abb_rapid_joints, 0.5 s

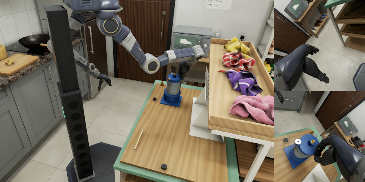R joints 11 46 -6 45 41 -85 -83, 594 -165 1030, 0 0 -100, 26 97 0, 22, tips 15 28 125, 24 64 126, 6 65 126, -10 40 66, -21 39 59. L joints 2 -39 12 80 35 -5 -26, 191 289 797, 0 0 -100, -96 -29 0, 96, tips 15 12 123, 21 -106 124, 4 -106 125, -13 -107 122, -28 -104 102. Torso joints 815. Base. Camera -230 -1092 1655, 39 75 -53, 89 -45 2
T_ROB_R: MoveAbsJ [10.5,46.3,-6.4,44.6,41.4,-85.2,-82.6], vmax, fine, tool0;
T_ROB_R: g_MoveTo 21.6;
T_ROB_R: Set_thumb [14.9,27.7,125.4];
T_ROB_R: Set_index [23.7,64.0,126.3];
T_ROB_R: Set_middle [6.2,64.7,126.3];
T_ROB_R: Set_ring [-10.2,40.3,66.1];
T_ROB_R: Set_little [-21.1,39.4,59.3];
T_ROB_L: MoveAbsJ [1.7,-39.4,12.4,79.7,35.2,-5.0,-25.7], vmax, fine, tool0;
T_ROB_L: g_MoveTo 96.0;
T_ROB_L: Set_thumb [15.0,12.0,123.1];
T_ROB_L: Set_index [21.1,-105.7,124.2];
T_ROB_L: Set_middle [4.0,-106.2,125.3];
T_ROB_L: Set_ring [-12.6,-106.9,121.5];
T_ROB_L: Set_little [-28.2,-104.4,102.2];
Set_torso [815.0];
Set_base [0.0,0.0,0.0];

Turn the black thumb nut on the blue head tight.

T_ROB_R: MoveAbsJ [9.0,36.4,-4.2,60.4,33.7,-76.4,-58.5], vmax, fine, tool0;
T_ROB_R: g_MoveTo 6.6;
T_ROB_R: Set_thumb [14.9,33.8,123.3];
T_ROB_R: Set_index [23.5,62.0,124.6];
T_ROB_R: Set_middle [6.2,63.2,124.6];
T_ROB_R: Set_ring [-10.2,41.2,62.6];
T_ROB_R: Set_little [-21.2,39.5,56.7];
Set_base [0.2,0.1,0.0];
